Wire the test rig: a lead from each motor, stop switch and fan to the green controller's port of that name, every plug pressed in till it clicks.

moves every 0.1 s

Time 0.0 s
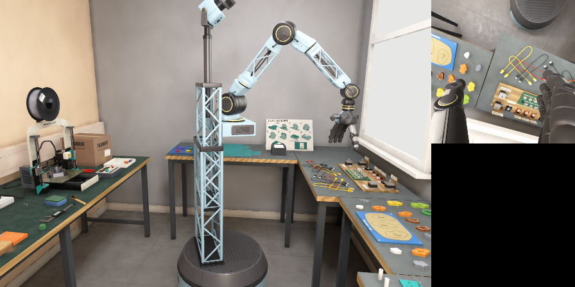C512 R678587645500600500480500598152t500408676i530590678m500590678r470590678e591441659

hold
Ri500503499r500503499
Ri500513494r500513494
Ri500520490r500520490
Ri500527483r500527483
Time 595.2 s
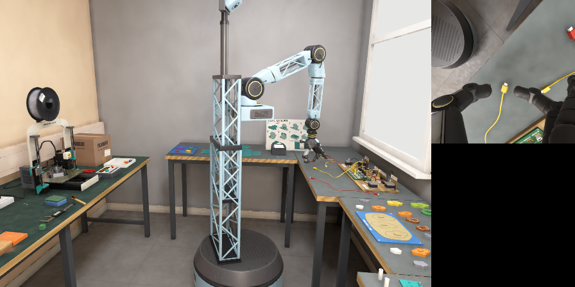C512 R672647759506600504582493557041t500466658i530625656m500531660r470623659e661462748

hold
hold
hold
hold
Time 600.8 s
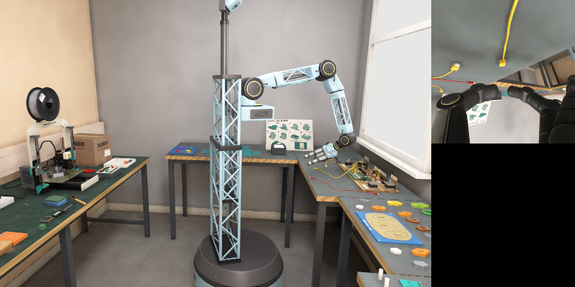C512 R681643753455567559415487449015t500479658i530625657m500518660r470616665e674488733

hold
hold
R500510499499499499500r500505496
R499520498498498498500r500505496
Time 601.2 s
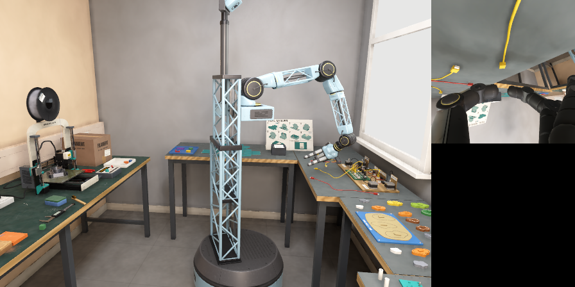C512 R681646753455568558415488448015t500479658i530625657m500518660r470620661e674490734

R499525499497497498500r500505496
R500521499497497498500r500504496
R499513499498498499500
Rr500503497
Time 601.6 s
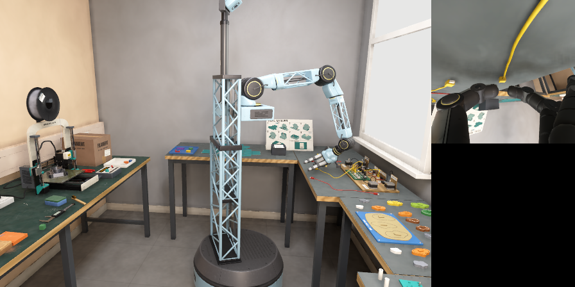C512 R680653752454571554417488446015t500479658i530625657m500518660r470621660e675496736

Rr500505496
hold
R500502500r500502498
R499510500502501501500
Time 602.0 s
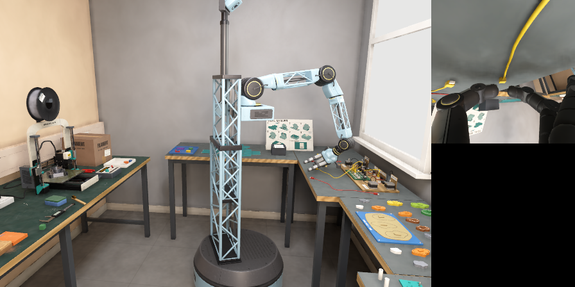C512 R680654752454571554417488446015t500479658i530625657m500518660r470625657e675496736

R498518500504501502500
R498514500504501502500
hold
hold
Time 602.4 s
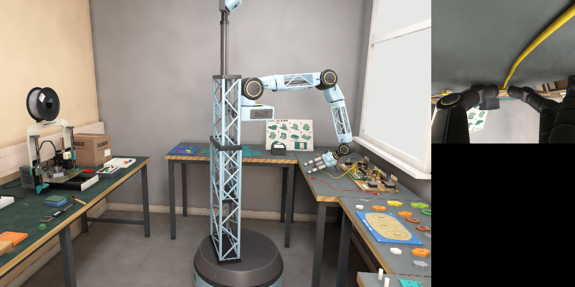C512 R680658752453567557417488446015t500480658i530625656m500518660r470625657e676503732

hold
R500501501t500501500m500499500
Rt500504500m500495500
hold
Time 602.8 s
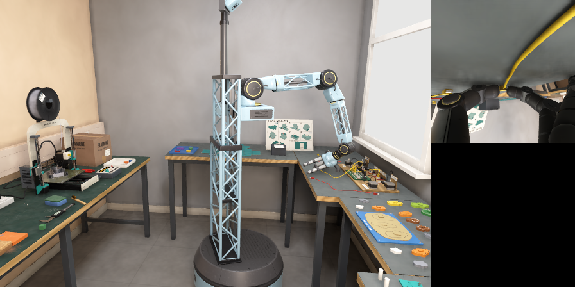C512 R680658752453567557416488446010t500482657i530626656m500516660r470625657e676503733

Rt500504500m500495500
R499501500t500501500i500498502m500496498r500499501
Rt500501499i500495504m500495497r500496503
Rt500502499i500494505m500495497r500495504
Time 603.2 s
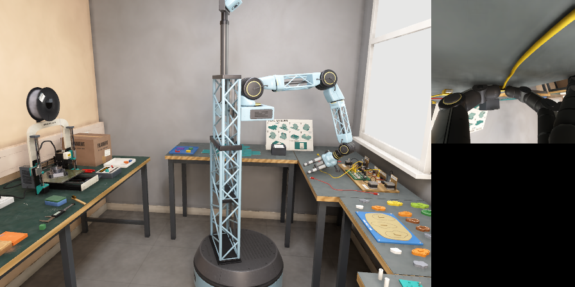C512 R680658752453567557417488446007t500483657i530625656m500513660r470622659e676503733

Rt500503499i500493506m500494498r500494505
Rt500504498m500494497r500495504
R500498501t500505498i500493506m500493497r500495504
R500493501i500493506m500492496e499494503
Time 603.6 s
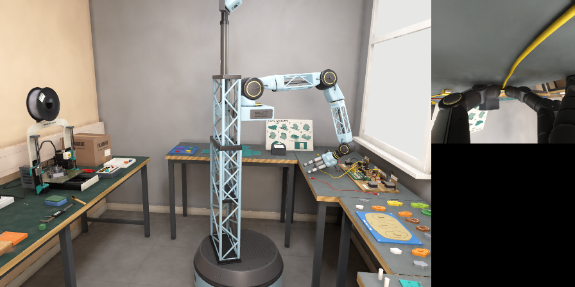C512 R680658752453567557417487446007t500483658i530622659m500513660r470616664e676503733

R500487501t500506497i500492506r500497502
R500484500t500507497i500493505m500490495r500497502
R500488499i500494504r500496502
Rt500508496i500493505m500488494r500494504
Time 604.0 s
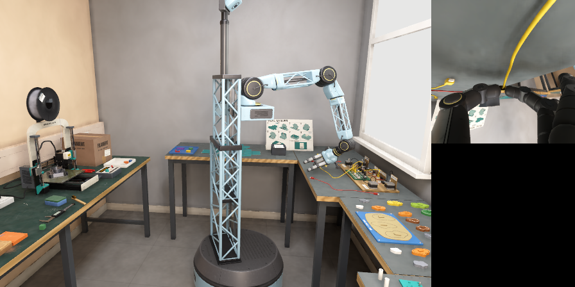C512 R680652752454567558416488447006t500483658i530613666m500513660r470612667e676498734

Ri500493505m500487493r500493505
Rt500509495i500492505m500486493r500493504
R500498500i500492505m500486492r500492505
R505488497500499499500i500492505r500492505
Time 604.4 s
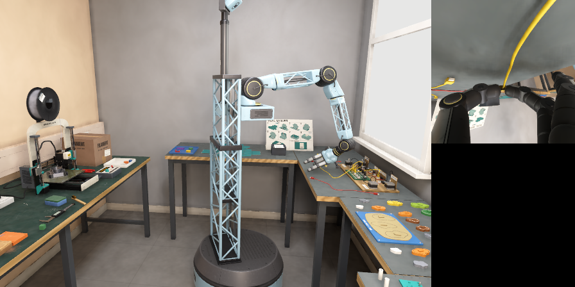C512 R680652752454567558416488446006t500483658i530604672m500513661r470603672e675497734

R512475494499498496500i500492504r500492504
R518462490497497491500
R521454489495496487500
R524452488494495484500t500510494i500497501m500484491r500498501e480442511
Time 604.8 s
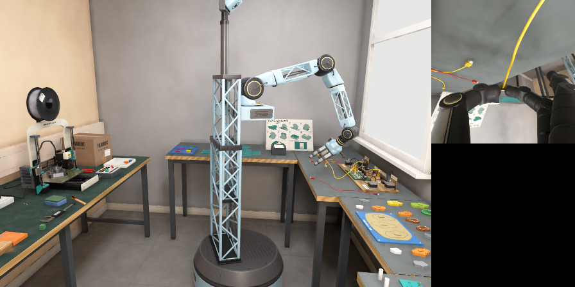C512 R688635748462577552418498443006t500483658i530597675m500513661r470596676e672480735

R528454488493493482500
R532457487492492480500m500485491
R535460486491491479500t500511493m500483490
R538465485490490479500t500513492m500480488
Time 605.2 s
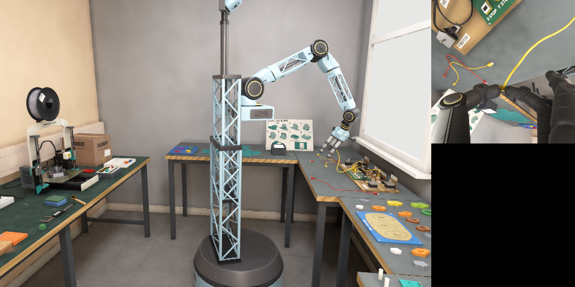C512 R703618742482590539428515432006t500483658i530595676m500513661r470595676e661458738

R541469486489490479500m500479487
R543474485487490478500t500515491i500501500m500478486r500501499
R545478485486489478500i500503499m500477486r500503499
R547485485485489479500t500516490i500504498m500477485r500504498
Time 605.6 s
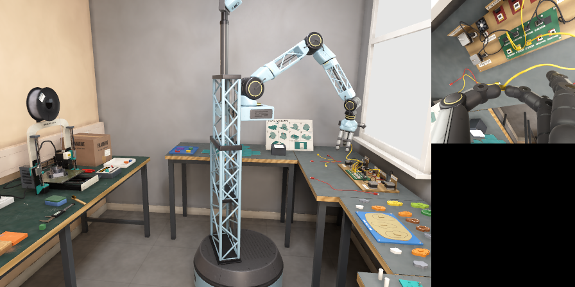C512 R723607735507598521446522419006t500484659i530597675m500513661r470597675e653446742

R550492485484489479500m500476484
R550504487483489480500t500516489m500475483r500502499
R549514488483490481500
R546525490483491482500
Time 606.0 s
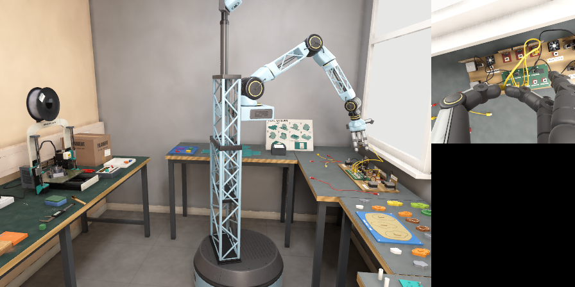C512 R745609729533595501466513407006t500484659i530599674m500513661r470599674e654449745

R542533492484491484500t500517488i500499500m500473482r500499500
R538540493484492485500
R535544494485493486500t500518487i500499501m500472480r500498501
R527548497487494488500
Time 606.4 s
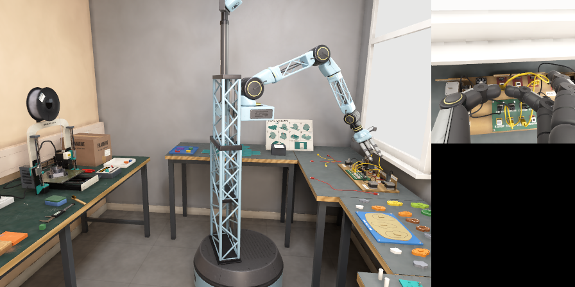C512 R761626726551585486479497402006t500484659i530598674m500513661r470598675e665465739

R519550498490496490500t500519486i500498501m500471479r500498501
R509545500494498494500
R503536500498499497500t500520487i500497501m500470478r500498501
R499521501
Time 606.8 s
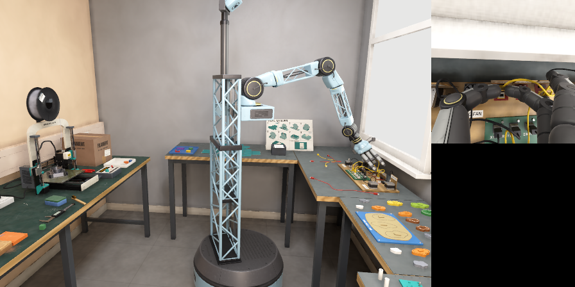C512 R765642726558580482482491402006t500484659i530595676m500513661r470596676e672482735

R499508499
Rt500519488i500499501m500471480r500498501
Rt500516490i500496502m500476484r500495502
Rt500512492i500494503m500481488r500493503
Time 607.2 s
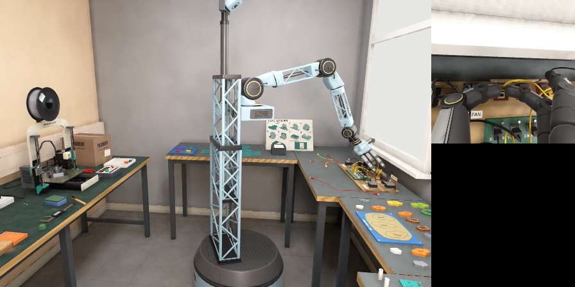C512 R765643725558579482481491402006t500484659i530593677m500513661r470593677e673484733

Rt500510494i500497501m500483491r500496501
Ri500501500r500501500
hold
R498501500500499500500
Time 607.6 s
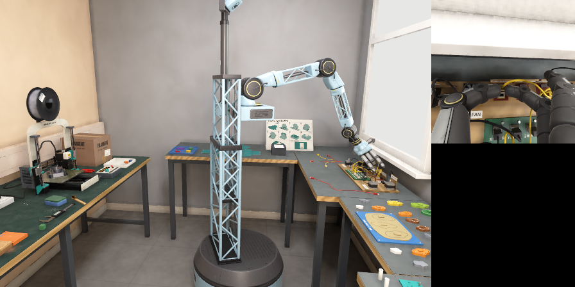C512 R765643726558579482482491402006t500484660i530593677m500513662r470593677e673484733

R493504500498497499500t500511493i500501499r500501499
R490506501498495498500
R491508501498495499500i500502499m500482489r500501499
R495507500499497499500t500514491m500479487
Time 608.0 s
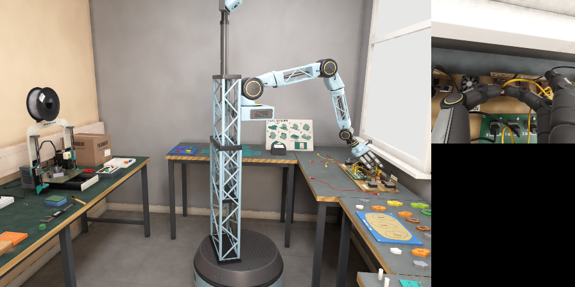C512 R761645726560578483487489401006t500484660i530594677m500513662r470594676e674485729

R497505501t500511493i500499500m500483490r500500501
Ri500499500
Rr500499500
Ri500501500
hold
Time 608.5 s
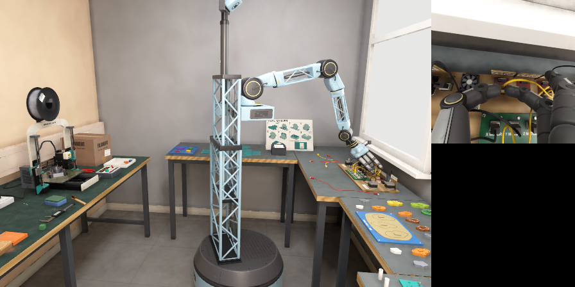C512 R761646726561578484488489401006t500484660i530594676m500513662r470593676e674486728

R501500500
R501501500
R500502500
hold
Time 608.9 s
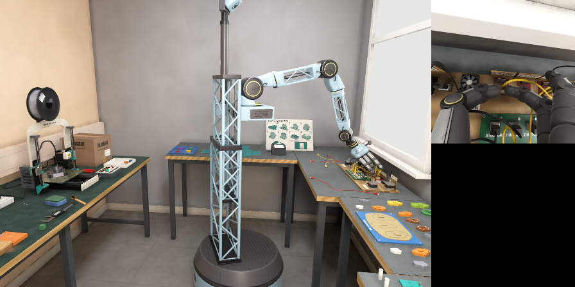C512 R761647726561578484488489401006t500484659i530594677m500513662r470594676e674486728

R499503500t500512493m500482489r500501500
hold
Rt500513492m500481488
Rt500515491m500478486
R500502499t500516489m500475483
Rt500518488m500473481
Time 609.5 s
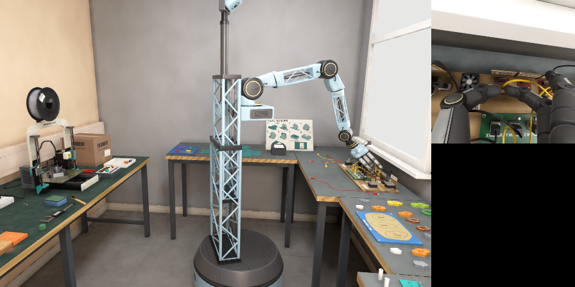C512 R761647726561578484488489401006t500484659i530594677m500513662r470595676e674486728

R500502499501500500500t500521486m500469477
R500502499502501500500
R500502498503502500500
R500504499
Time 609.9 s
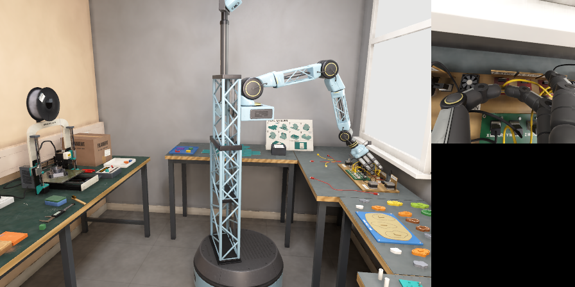C512 R761647726561578485486491401006t500484659i530594677m500513662r470595676e675486726

R500504499
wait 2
R500503499
R500502499
hold
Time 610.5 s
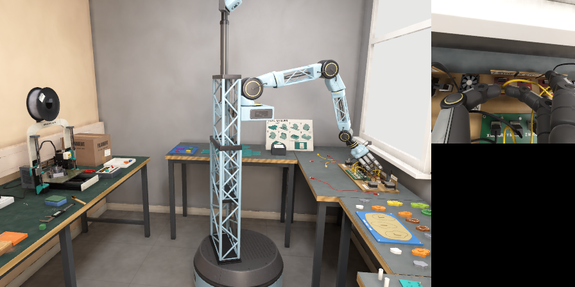C512 R761647726561578485486492401006t500484659i530594677m500513662r470595676e675486725

R500502498
R500503498
R500504498
hold
R500505499
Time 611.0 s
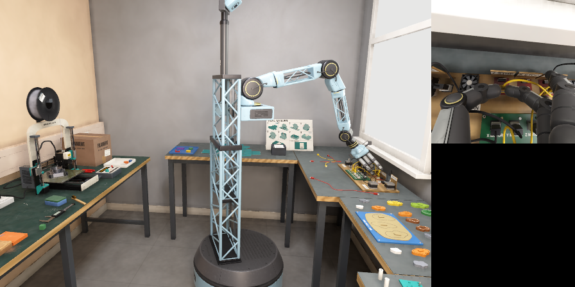C512 R761647726561578485486492401006t500484659i530594677m500513662r470595676e675486725

hold
hold
R500503499
R500502500
R500501501
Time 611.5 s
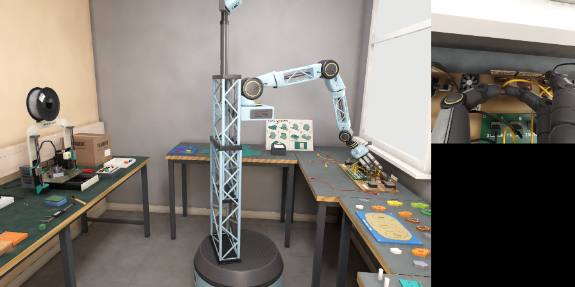C512 R761647726561578485486492401006t500484659i530594677m500513662r470595676e675486725

hold
hold
R500502501
R500503501
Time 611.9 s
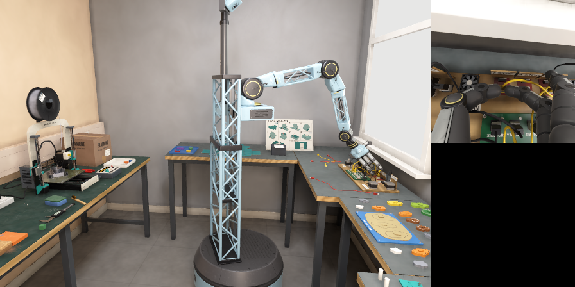C512 R761647726561578485486492401005t500484660i530594677m500513662r470595676e675486726

R500504500
hold
hold
hold
R499504500
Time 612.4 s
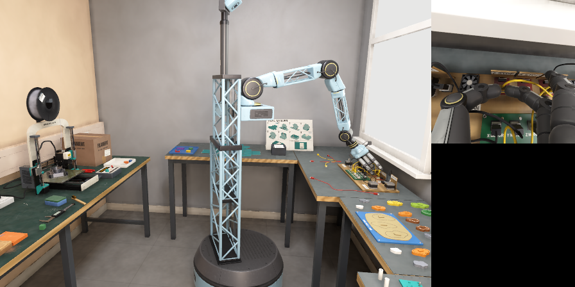C512 R761647726561578485486492401005t500484660i530594677m500513661r470595676e675487726

R499505500
hold
R499506500
hold
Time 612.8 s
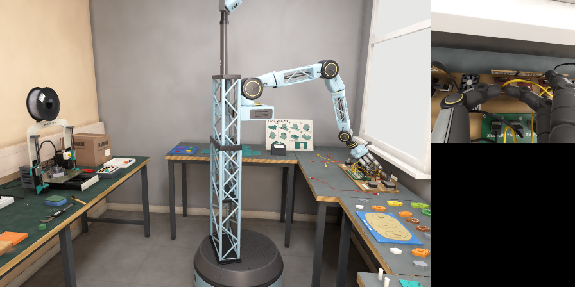C512 R761647726561578485486492401005t500484660i530594677m500513661r470595676e675487726

hold
R500505499
hold
hold
R500506499
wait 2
R500503499
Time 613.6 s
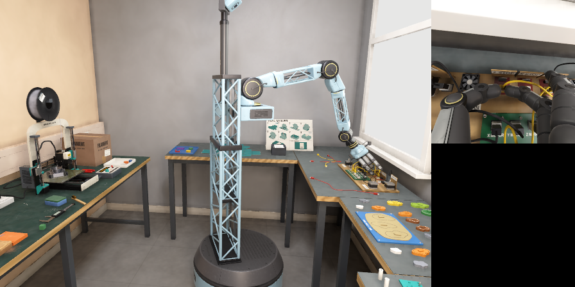C512 R761648726561578485486492401006t500484660i530594677m500513661r470595676e675487725

R500500500
R500499500
R500498500
Rt500518488i500499500m500473481r500498501
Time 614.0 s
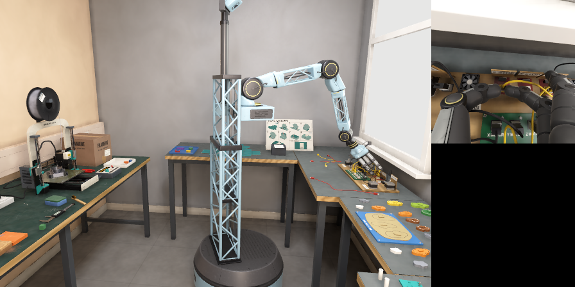C512 R761648726561578485486492401005t500484660i530594677m500513662r470595676e675486726

Rt500515491i500497501m500477486r500496502
Rt500516489i500499500m500476484r500498501
Rt500518488m500473482
Rt500515490m500477485
Rt500512492i500499501m500482489r500499500
R500500500t500510494i500498501m500485491r500498501
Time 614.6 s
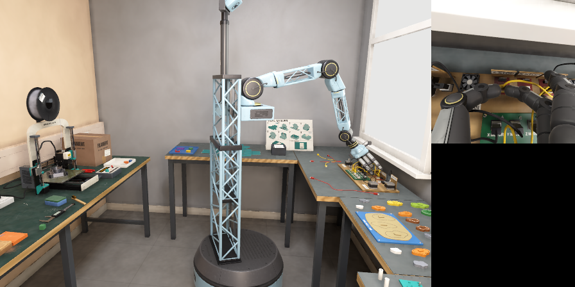C512 R761647726561578485486492401005t500484660i530592677m500513662r470592677e675486726

Rt500507495i500507497m500489493r500507497
Rt500502497i500520490m500497496r500517491
Rt500498498i500520489m500503498r500524486
Ri500519488r500521486
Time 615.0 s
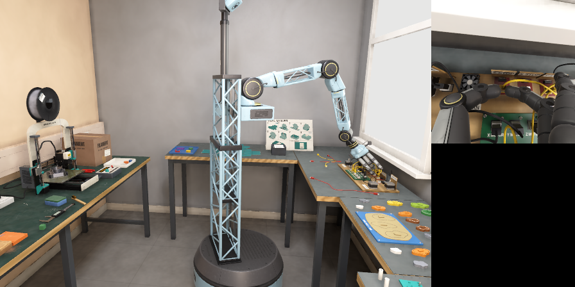C512 R761647726561578485486492401007t500483658i530610668m500514660r470611667e675486726

Rt500498499i500514489m500504500r500517487
R499500500501500500500i500512490m500502500r500515488
R500496499502500497500i500505495r500512490
R501492498502499495500r500508492
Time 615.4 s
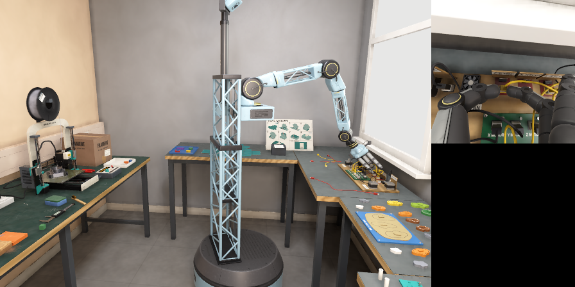C512 R761646726563577486486494401011t500482658i530620662m500516660r470628653e675486723

R503493497503499493500r500504496
R504497497504499492500r500502498
R503501498503499494500
R502500499i500505496r500500499
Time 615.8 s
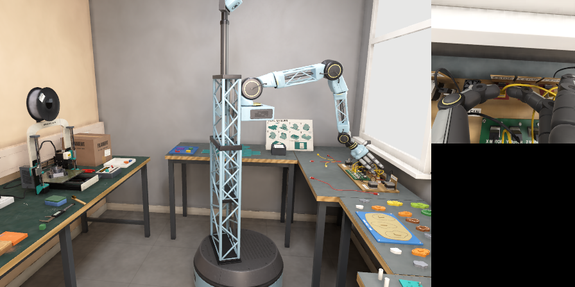C512 R762645725569571490487499401011t500482657i530619662m500516660r470630652e676487713

Rr500498502
Rt500501500i500505495m500498500r500497503
Rt500505500m500495500r500497503
Rr500497503
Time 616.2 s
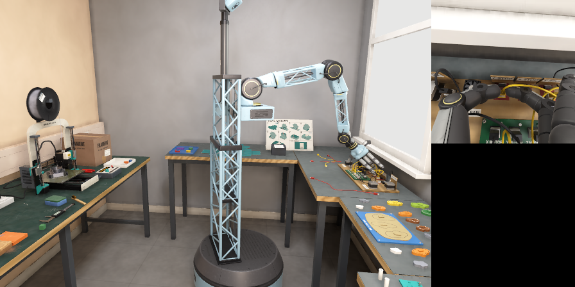C512 R762645725570571490487499401006t500484658i530620661m500513660r470626655e676488712

Rm500495500
Rt500504500m500495500
Rm500495500
Rt500504500m500495500
Rt500505500m500494500
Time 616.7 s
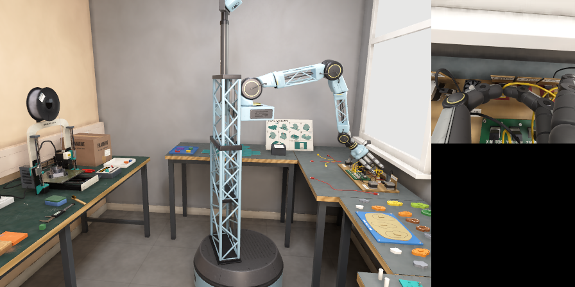C512 R762645726570571491488499401000t500488659i530619662m500509662r470625657e676487712

Rt500501499m500498499
Rt500503497i500504497m500494496r500497503
R500501500t500505497i500499501m500491495r500493506
R500502500t500505497i500495504r500493506
R500504500i500491507m500492496r500492506
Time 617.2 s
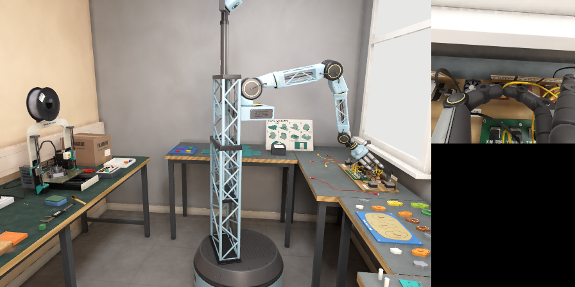C512 R762645726570571491488499401000t500488658i530619662m500508661r470619662e676488712

R500505500i500491506r500492506
R500506500i500494505r500492506
R499507500i500493504r500492505
R499508500i500492505r500492505
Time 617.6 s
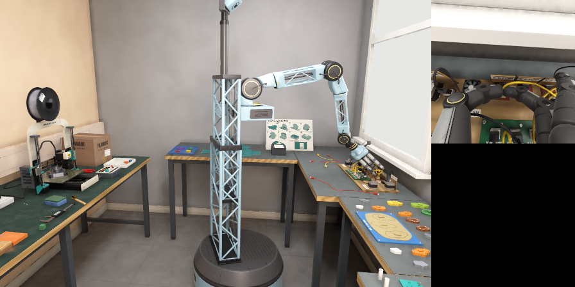C512 R762646726570571490487499401000t500489657i530609669m500507660r470610668e676489712

R499509500r500492505
R500510500i500494503r500492505
R500510500
R499511500i500497501
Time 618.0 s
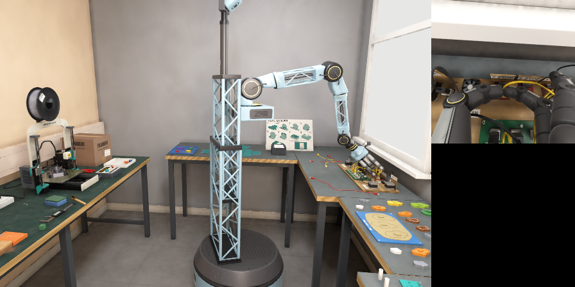C512 R763647725570571490487499401000t500489656i530600674m500507659r470601674e676490712

R499511501i500496502
R498512501i500496502
Ri500496502
hold
